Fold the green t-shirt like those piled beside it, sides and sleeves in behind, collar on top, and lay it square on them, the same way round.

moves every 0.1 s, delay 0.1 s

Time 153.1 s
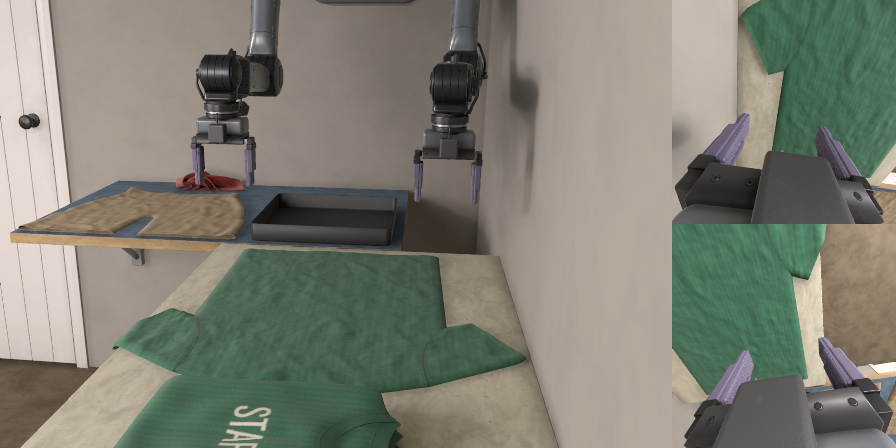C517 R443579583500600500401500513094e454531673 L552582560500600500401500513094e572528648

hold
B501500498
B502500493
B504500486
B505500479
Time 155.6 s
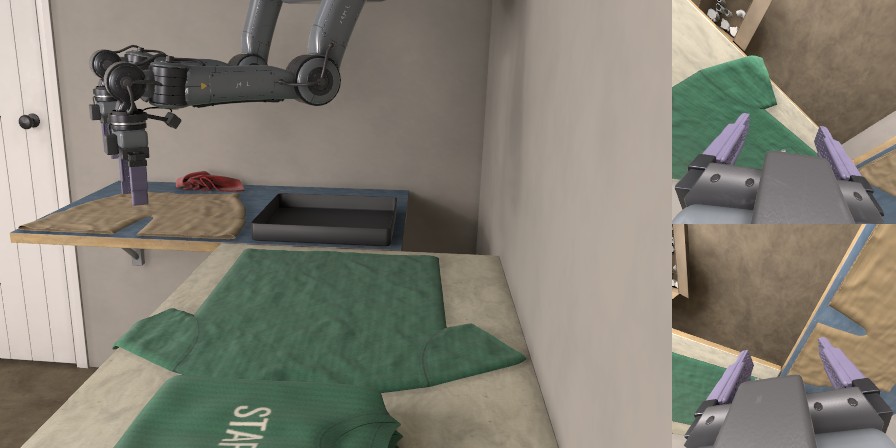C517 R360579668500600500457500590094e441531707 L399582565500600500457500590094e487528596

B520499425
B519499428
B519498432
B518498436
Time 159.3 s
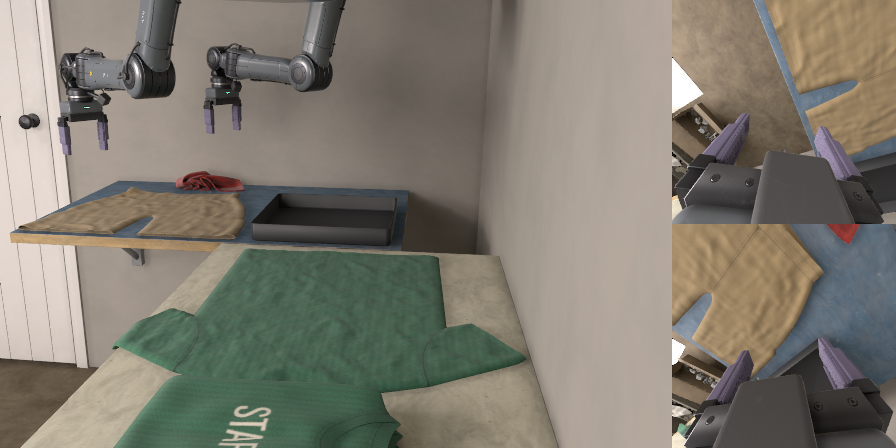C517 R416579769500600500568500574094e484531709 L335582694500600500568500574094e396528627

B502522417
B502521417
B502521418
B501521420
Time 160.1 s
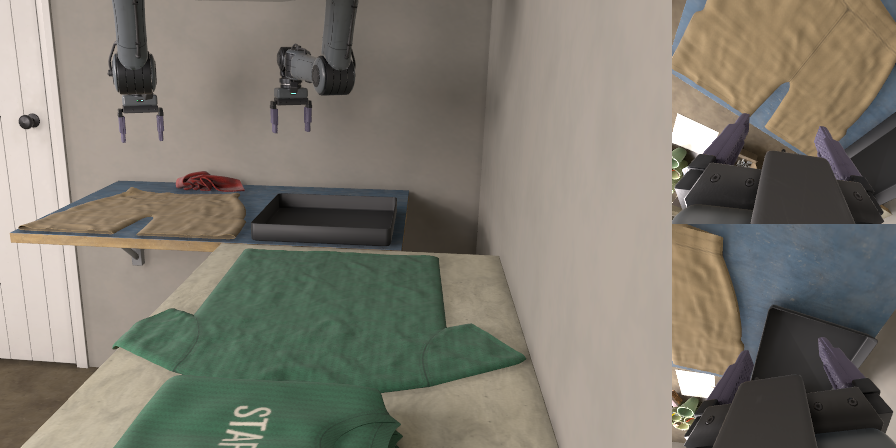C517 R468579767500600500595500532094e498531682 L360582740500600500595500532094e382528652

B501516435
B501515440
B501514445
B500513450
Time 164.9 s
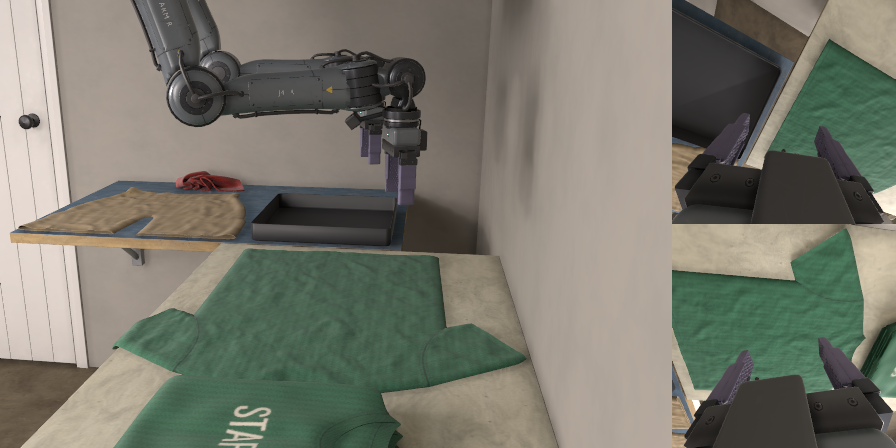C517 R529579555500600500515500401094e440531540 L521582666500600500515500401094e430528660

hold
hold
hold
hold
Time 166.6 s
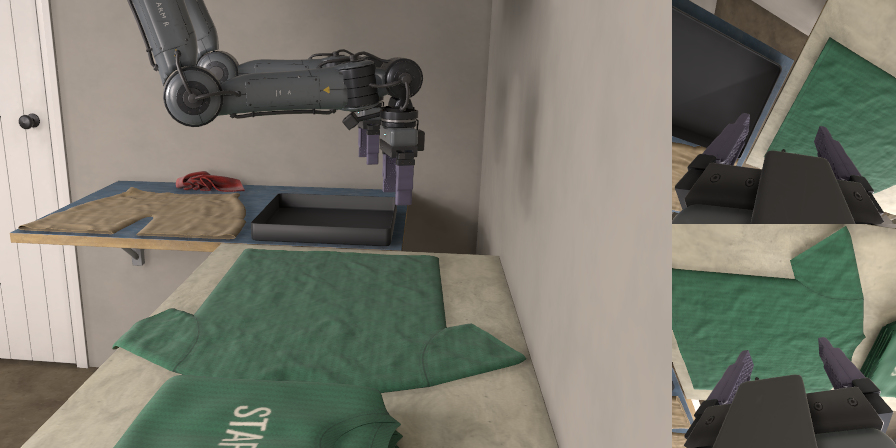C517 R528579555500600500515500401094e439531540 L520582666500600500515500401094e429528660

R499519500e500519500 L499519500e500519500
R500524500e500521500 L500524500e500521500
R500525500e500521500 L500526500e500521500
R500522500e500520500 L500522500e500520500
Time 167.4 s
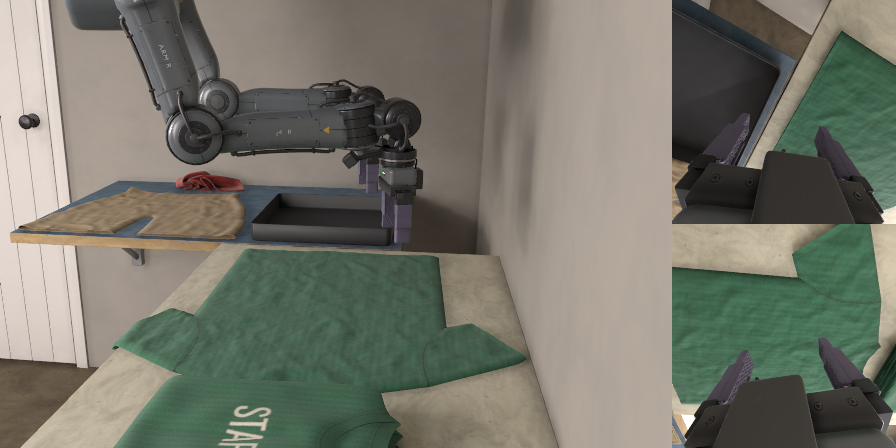C517 R528599555500600500515500401094e439550540 L520602666500600500515500401094e429547660

R500520500e500520500 L500519500e500520500
R500519500e500520500 L500520500e500520500
R500517500e500520500 L500518500e500520500
R500512500e501519500 L500512500e500519500
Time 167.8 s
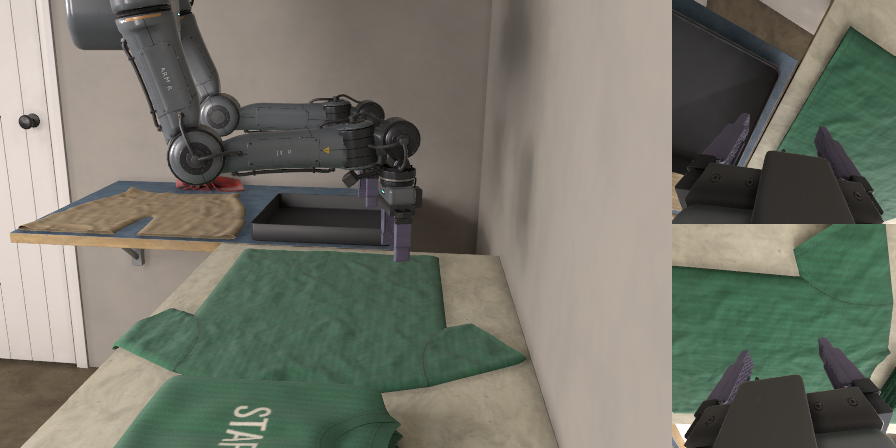C517 R528608555500600500515500401094e439558540 L520611666500600500515500401094e429555660

hold
hold
hold
hold
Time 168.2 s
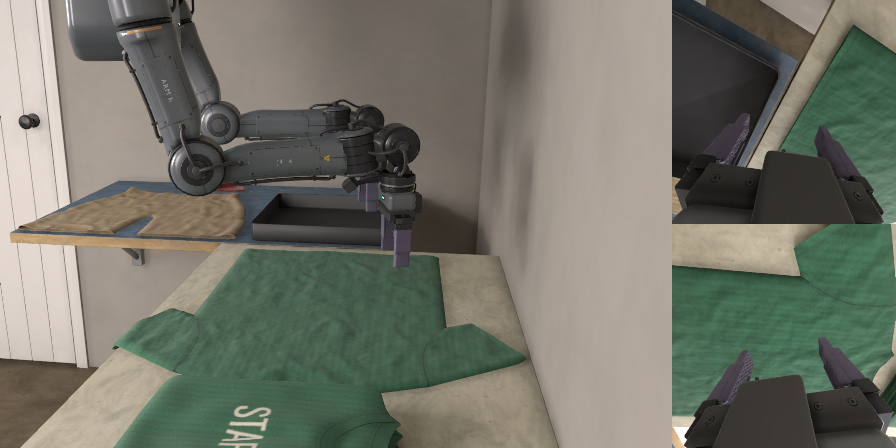C517 R528609555500600500515500401094e439561540 L520612666500600500515500401094e429558660

hold
B499500500
B491498500
B477494500
B468492500
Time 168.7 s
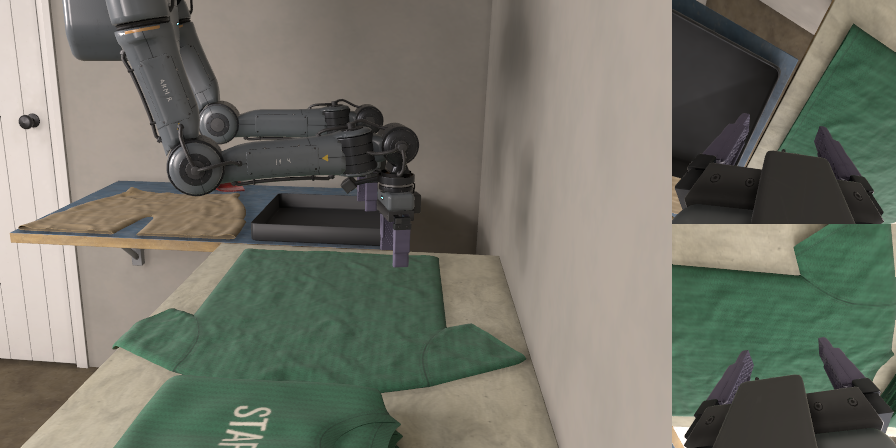C517 R525609554500600500515500401094e435561538 L517611665500600500515500401094e425558658

B469492500
B481495500
hold
hold
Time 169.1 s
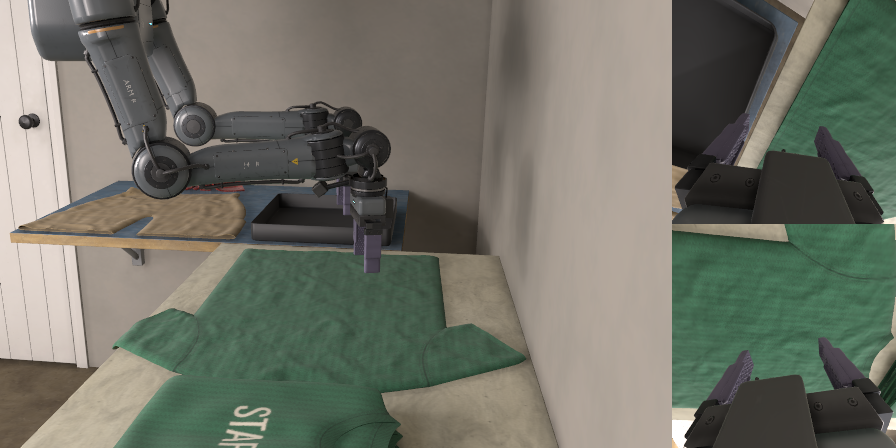C517 R514609549500600500515500401094e426561535 L506612660500600500515500401094e417558655

hold
hold
hold
hold
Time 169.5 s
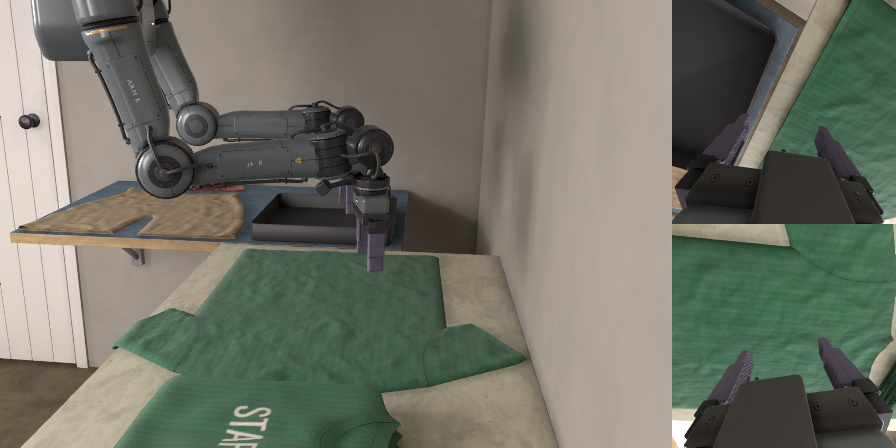C517 R516609550500600500515500401094e427561535 L507612661500600500515500401094e417558655

R500500500 L500500500
R496502499500499500500 L497501500500502500500
R491504498500497500496 L494501500500505500496
R486506498500495500500 L491501499500507500500
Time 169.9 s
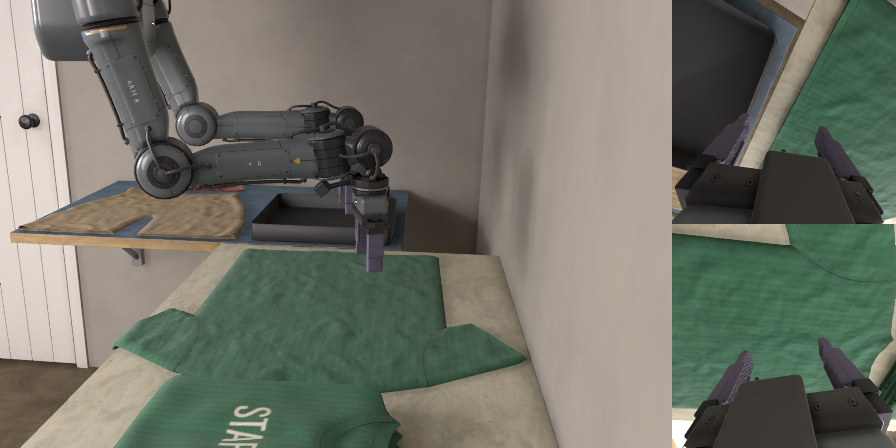C517 R514610550500600500517500402094e425561534 L506612661500600500512500401094e416558655

R483507497500494500493 L489502499500509500493
R479508496500492500500 L486503499500512500500
R475508495500490500500 L483503499500514500495
R469509494500489500495 L480504499500516500500
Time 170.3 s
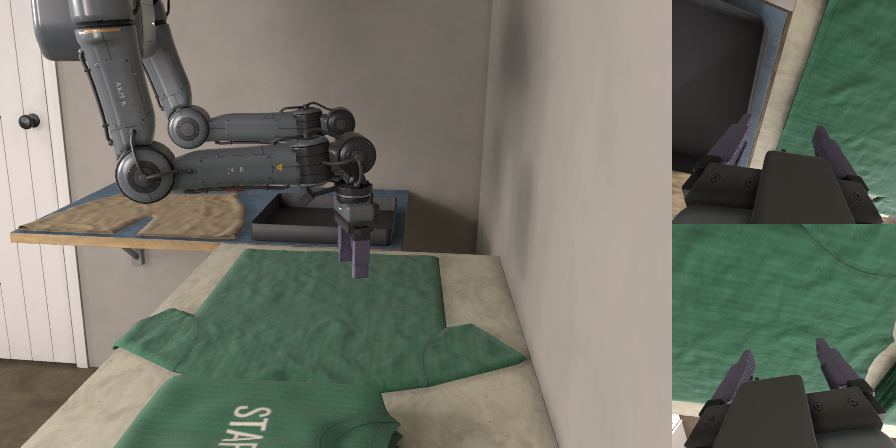C517 R505613548500600500529500404087e415563533 L500613660500600500494500400082e410560654

R466510494500488500490 L479504498500517500495
R465509493500488500500 L478504497500518500500
R465508493500488500496 L478504498500519500496
R465508493500488501500 L478505498500518501500
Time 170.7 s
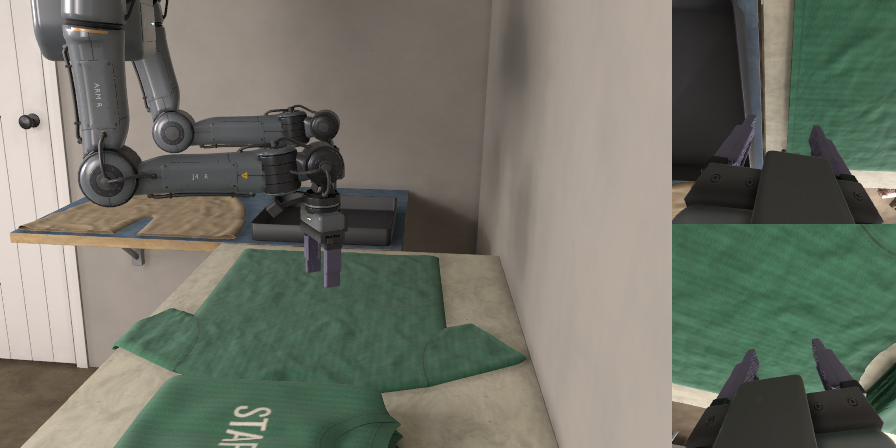C517 R492616545500600500544500410073e404564532 L492614659501600500470500404073e403562653

R465508493500487501495 L478505498500518501495
R465507493500487500500 L479505498500518500500
R464506493500488500495 L479505498500518500495
R464506494500488500500 L478505498500519500500
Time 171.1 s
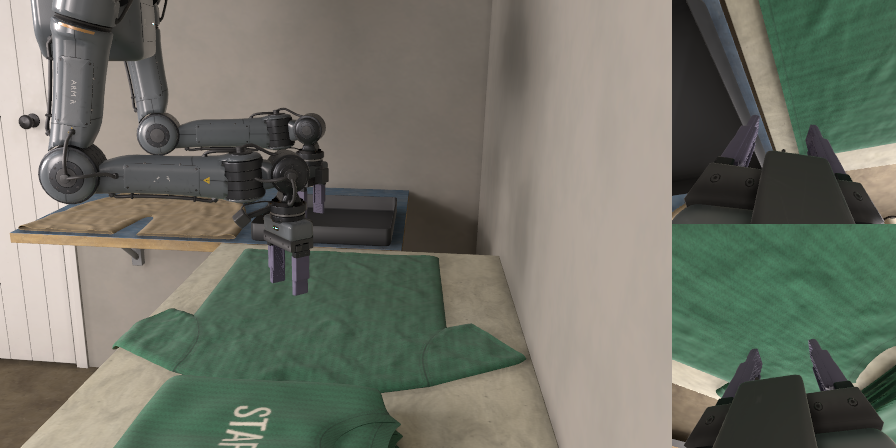C517 R476620542500600500561500421063e388562531 L482616658500600500445500416063e394563651

R465506494500488500496 L479505498500519500496
R464506493500488500500 L478506498500518500500
R464505493500488500495 L479506499500518500495
R464505493500487500500 L479506498500518500500
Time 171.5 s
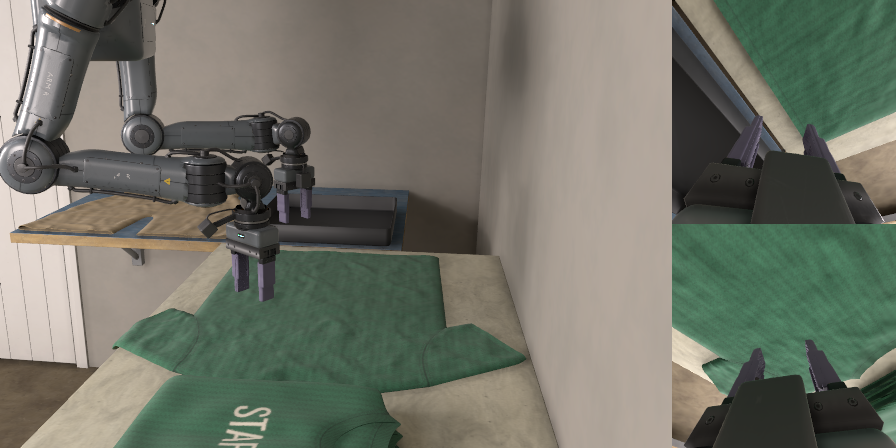C517 R460622539500600500574500433054e373558529 L473619658500600500424500435054e385564649

R465505493500487500496 L479507498500518500496
R465505493500488500500 L478507498500518500500
R464506493500488501500 L479507499500519500500
R464506493500488500500 L480508499500519500500
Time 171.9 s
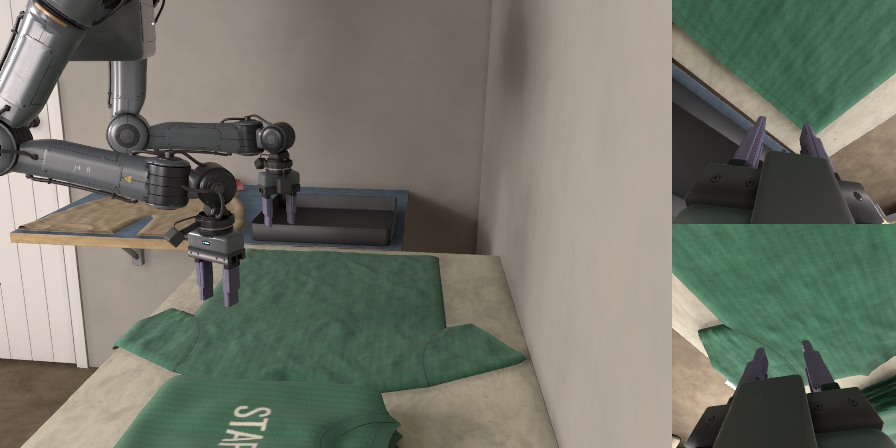C517 R442625536500600500587500451050e356548524 L462622657500600500407501463050e375563648

R465506493500488500500 L480509498500518501500
R464506493500487500500 L480510497500518501500
R465506494500488500500 L481511498500518500500
R468507494500489500500 L484512499500516500500
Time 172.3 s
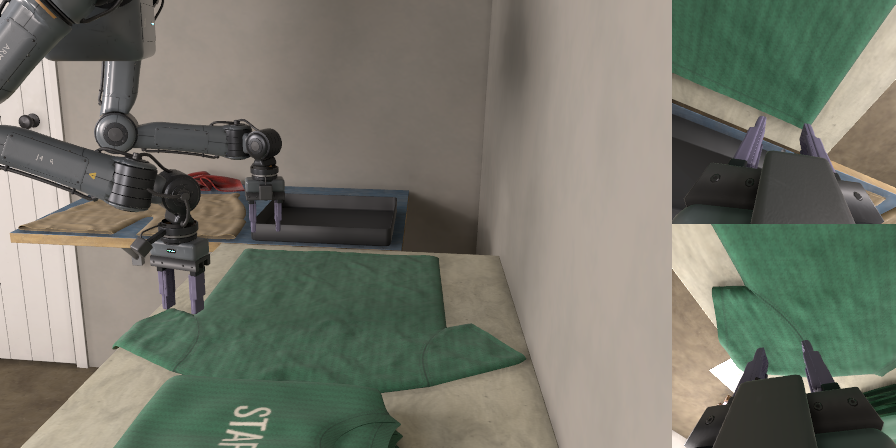C517 R426627533500600500595500468050e347538509 L454627656500600500400500491050e367562651

R473508495500490500500 L487512499500514500500
R478509496500492500500 L491511500500513500500
R482509497500493500500e500489483 L494510499499510500500
R488509498500495500500e500494491 L496508500499507500500
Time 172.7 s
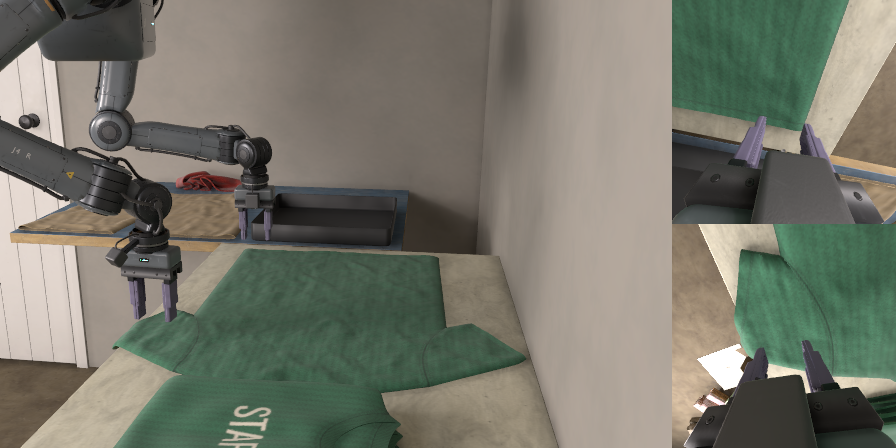C517 R416631531500600500598500481050e347530496 L449632655500600500400500510050e364561656

R494508499500496500500e503498494 L498506500500505500500
R498504499e503500496 L500504500500503500500
R500501500e501501499
R500500500e500501501 L500500500
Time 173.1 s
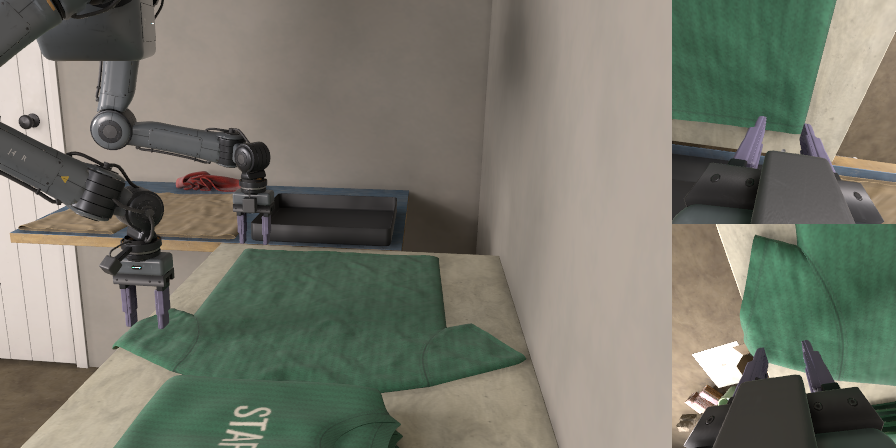C517 R414633531500600500599500485050e348529494 L449633656500600500401500515050e364561659

Re500500501
hold
hold
R500504500 L500503500
R500507499 L500507501
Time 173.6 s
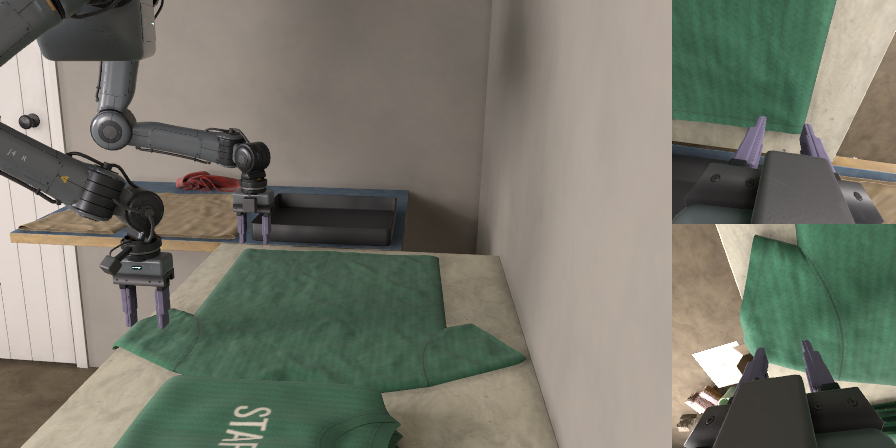C517 R414633531500600500599500485050e347530494 L449633655500600500401500515050e364561659

R500509499 L500509501
R499510499501500501500 L500510501
R499509499 L500509501500501500500
R499508499 L500507501
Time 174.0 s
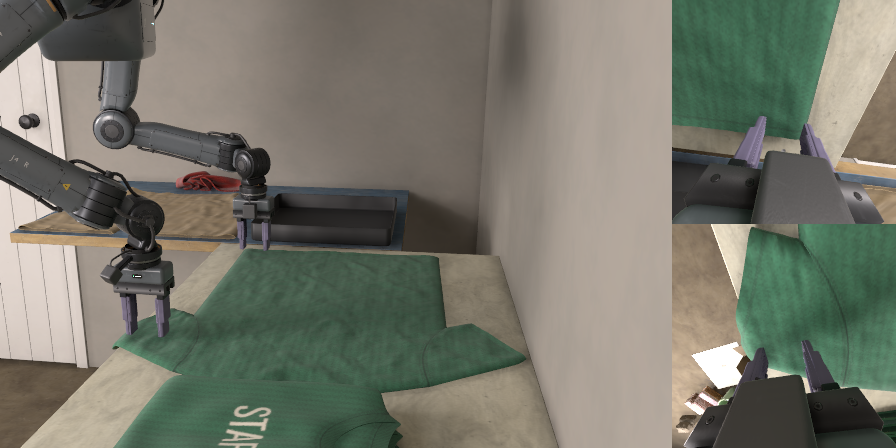C517 R414637530500600500599501485050e348531495 L448638656500600500401500515050e365561663

R500505500 L500505500
hold
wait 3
R500501500 L499501500
R500502500 L500503500
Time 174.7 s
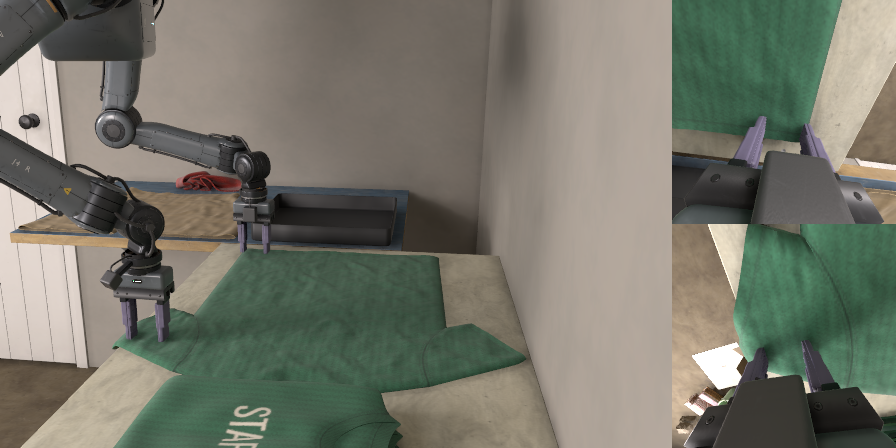C517 R414639530500600501599501485050e349532495 L449639656500600500401500516050e366561665

L500503500
L500502500
R500501500 L499503500
L500503500
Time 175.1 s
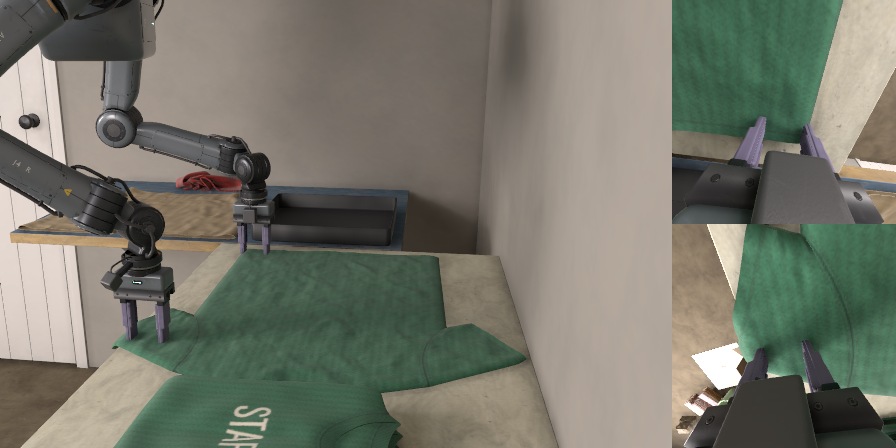C517 R414640530500600501599501485050e349532495 L448640656500600500401500516050e366560666

R500501500 L500503500
hold
R500501499
R500501499500500500495 L500502500500500500495
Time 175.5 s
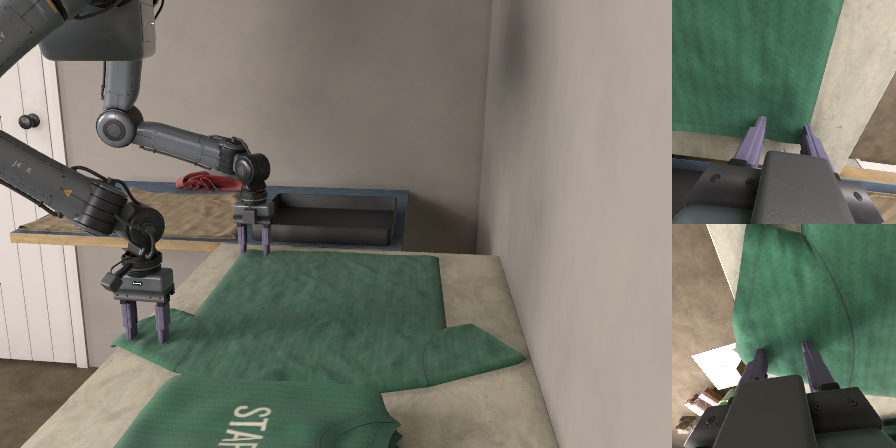C517 R414640530500600501599501485050e350533495 L449641656500600500401500516050e366560666

R500501500
R500501500500500500495
L499502500500500501497
R499502500500500500497 L499502500500500501490
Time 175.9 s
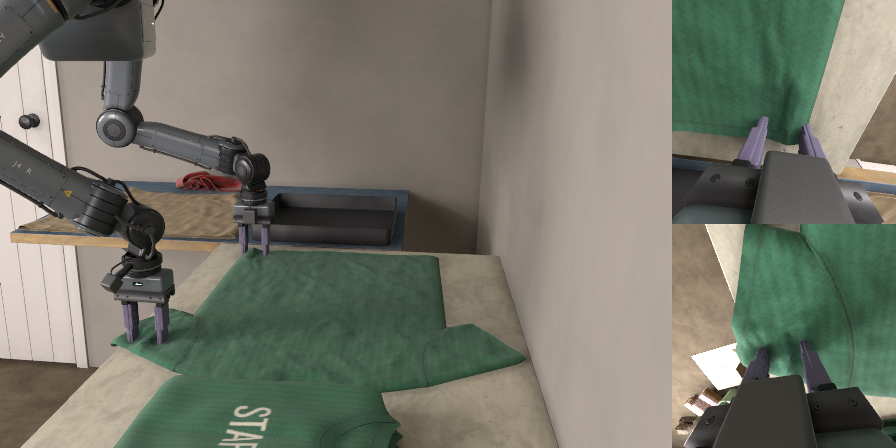C517 R414640530500600501599500485045e350533495 L449641656501600500401501516045e366560667

hold
L498503501500500500510
hold
R499502500 L498502500
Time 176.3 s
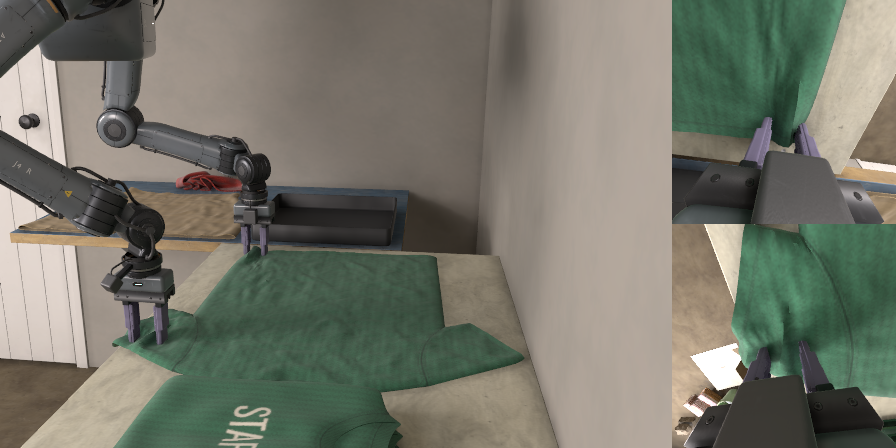C517 R414641530500600501599500485042e350533495 L449641656501600500401501516035e366560667

hold
R499502500500500500503
hold
hold
hold
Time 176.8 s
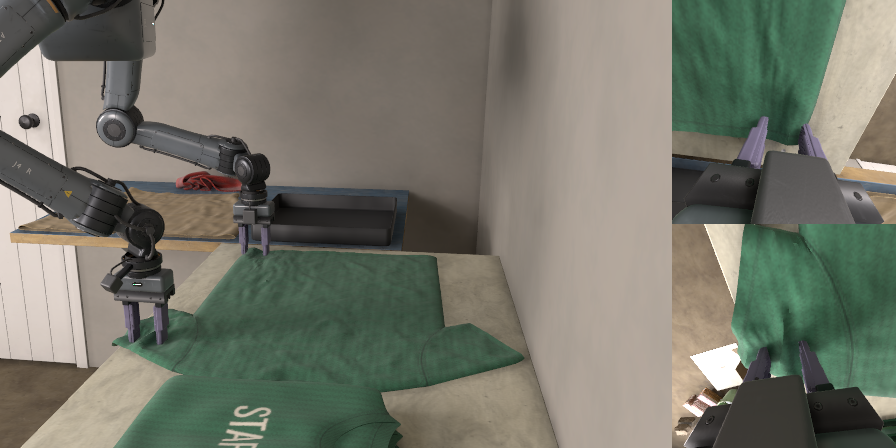C517 R414641530500600501599500485042e350533495 L449641656501600500401501516045e366560667

hold
R499502500500500500497
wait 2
R499502500500500501509
hold
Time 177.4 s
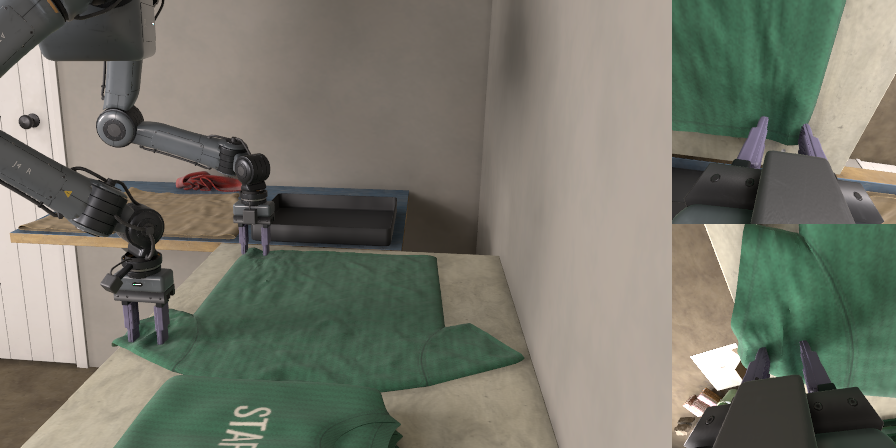C517 R414641530500600501599500485042e350533495 L449641656501600500401501516045e366560667

hold
R499501500 L499503500
hold
L499502500
R499502500
hold
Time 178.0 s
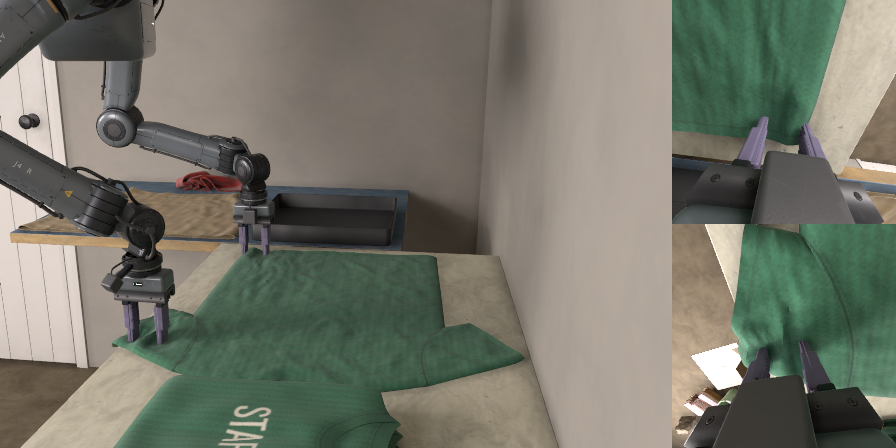C517 R414641530500600501599500485044e350533495 L449641656501600500401501516045e366560667

hold
hold
hold
R499501500
hold
hold
R499502500
hold
hold
hold
hold
hold
R499501499
hold
R499502500
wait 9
R500502500500500500495 L499503500500500501494
R501502500 L500503500
R502502499500500500490 L501502500500500500490
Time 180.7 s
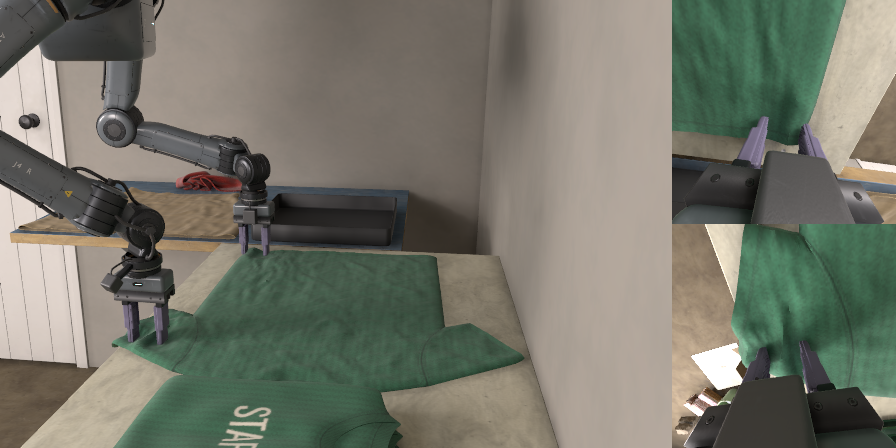C517 R414641530500600500599500485044e350533495 L449641656500600500401500516045e366560667

R503502499 L503502500
R504502499500500500490 L503502500500500500490
R503502500500500500493 L502502499500500501493
R503502500500500500490 L503502499500500501490
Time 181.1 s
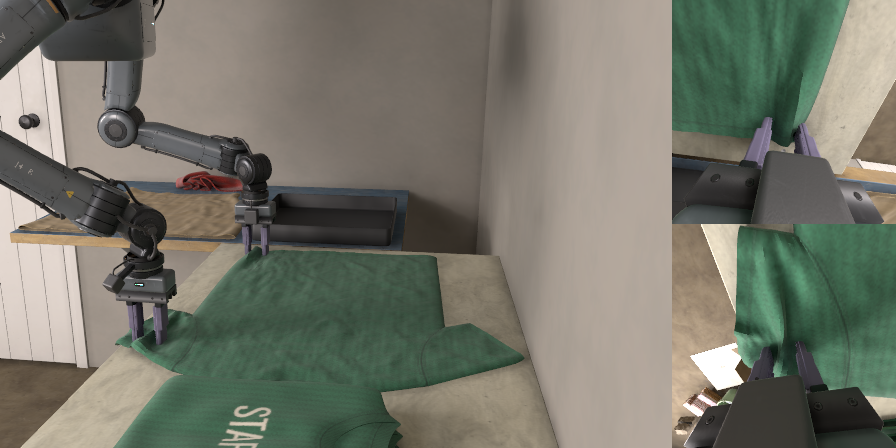C517 R415641530500600500599500485028e350533495 L450641656500600500401500515035e367561666

R503502500 L504502499500500500490
R503502499500500500493 L503502500500500500490
R504502499 L502502500500500500490
R503502499500501500494 L502502500500500500490
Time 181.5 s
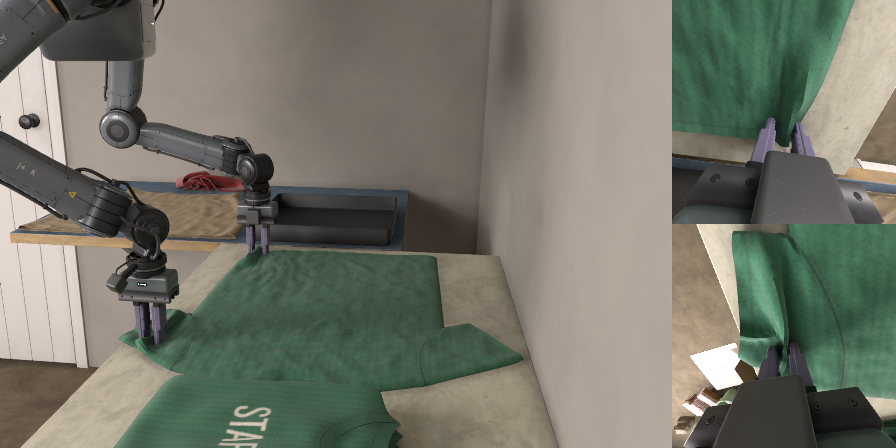C517 R417641530500600501599500485017e351534496 L451641656500600500401500515022e368561666

R503502499 L502502500500500500490
R503502499500500500497 L502502500500500501493
R503502499 L502503500
R503502499500500500495 L502503500500500500495
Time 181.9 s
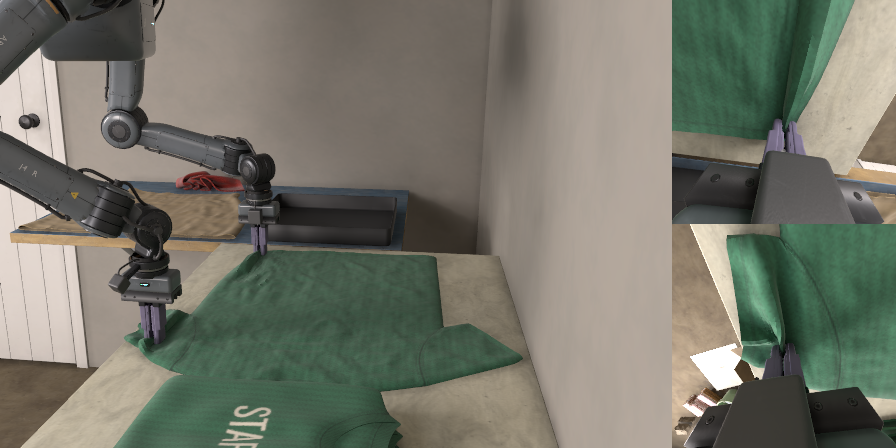C517 R418641530500600501599500485007e351535497 L452641656500600500401500515006e370561666

R503503499 L503502500
R503502499 L503502500
R504502499 L504502499
R504502499
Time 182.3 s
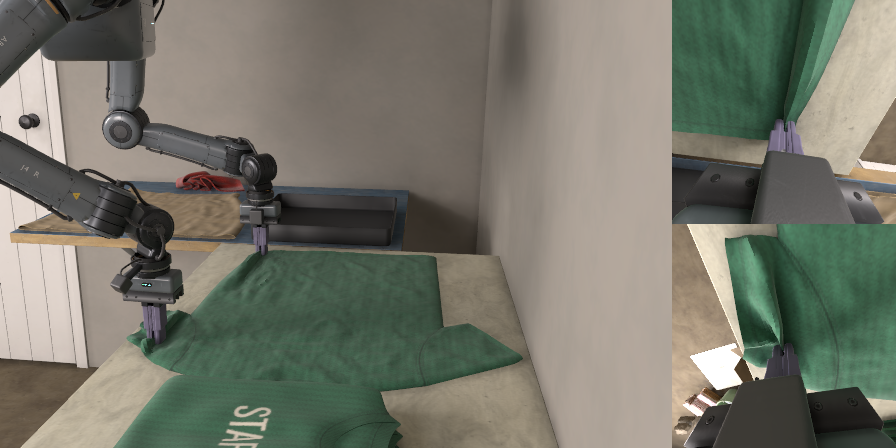C517 R419641530499600501599501485003e351536497 L453641656500600500401500515003e370561666

hold
L501502500
hold
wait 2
Re506500491
